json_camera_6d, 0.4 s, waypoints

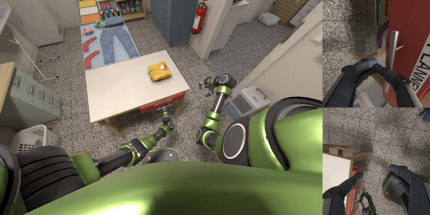R 337 -129 852, 1 32 95, 63 73 -25, 59, tips 0 -38 146, 12 37 147, -12 38 147. L 32 24 1028, -4 -26 96, -18 -95 -27, 0, tips 0 1 143, 12 -7 146, -12 -7 146. Base. Head -9 63. Camera 1634, 0 -45 -89
{"right": {"position": [0.337, -0.129, 0.852], "rotation": [0.773, -0.602, 0.199, 0.634, 0.731, -0.252], "gripper": 0.059, "thumb": [0.000, -0.038, 0.146], "index": [0.012, 0.037, 0.147], "middle": [-0.012, 0.038, 0.147]}, "left": {"position": [0.032, 0.024, 1.028], "rotation": [-0.983, 0.183, 0.009, -0.179, -0.947, -0.267], "gripper": 0.000, "thumb": [0.000, 0.001, 0.143], "index": [0.012, -0.007, 0.146], "middle": [-0.012, -0.007, 0.146]}, "base": [0.000, 0.000, 0.000], "head": [-0.152, 1.100]}

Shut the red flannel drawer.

{"right": {"position": [0.337, -0.129, 0.852], "rotation": [0.773, -0.602, 0.199, 0.634, 0.731, -0.252], "gripper": 0.059, "thumb": [0.000, -0.039, 0.146], "index": [0.012, 0.038, 0.147], "middle": [-0.012, 0.038, 0.147]}, "left": {"position": [0.028, 0.010, 1.034], "rotation": [-0.983, 0.186, 0.011, -0.182, -0.947, -0.264], "gripper": 0.000, "thumb": [0.000, 0.003, 0.144], "index": [0.012, -0.006, 0.146], "middle": [-0.012, -0.005, 0.146]}, "base": [0.000, 0.000, 0.000], "head": [-0.152, 1.100]}
